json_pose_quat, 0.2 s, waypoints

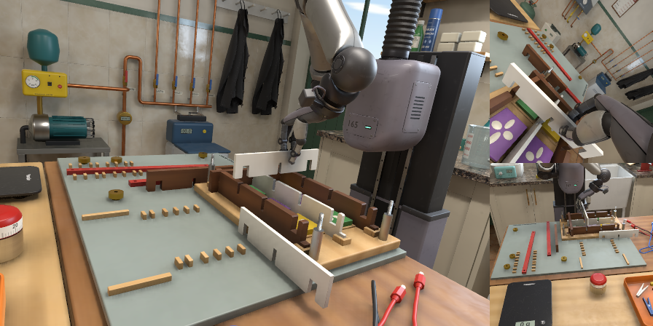R 374 38 119, 3 -3 -100, -4 -100 3, 7, tips 12 32 104, 18 46 106, 4 57 105, -11 49 102. Base. Camera 802 508 261, -55 -80 -25, -83 54 12
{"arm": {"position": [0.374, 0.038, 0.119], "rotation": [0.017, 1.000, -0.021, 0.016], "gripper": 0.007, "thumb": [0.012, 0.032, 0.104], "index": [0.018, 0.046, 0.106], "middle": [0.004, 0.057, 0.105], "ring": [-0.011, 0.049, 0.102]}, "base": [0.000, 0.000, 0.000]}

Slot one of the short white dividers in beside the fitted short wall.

{"arm": {"position": [0.374, 0.039, 0.107], "rotation": [0.030, 0.999, -0.030, 0.027], "gripper": 0.000, "thumb": [0.011, 0.037, 0.103], "index": [0.018, 0.042, 0.104], "ring": [-0.011, 0.048, 0.102]}}
